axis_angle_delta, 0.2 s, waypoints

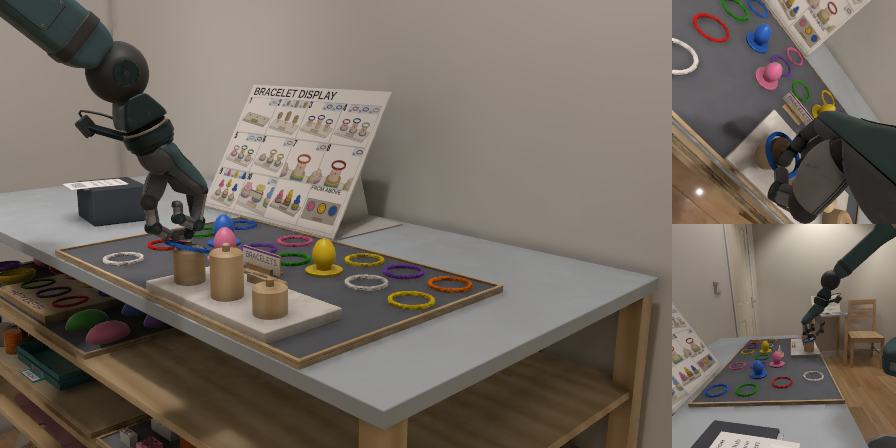R 398 191 883, -11 -23 -97, 74 63 -24, 0, tips 17 36 106, 19 54 108, 6 44 67. Base. Camera 551 -781 1135, 7 97 -23, 100 -7 0

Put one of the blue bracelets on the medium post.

position: 0.0 0.0 0.0; gripper: 0.6; thumb: 0.0 -0.5 0.1; index: -0.1 0.7 0.0; middle: 0.0 0.0 0.1
base: 0.0 0.0 0.0
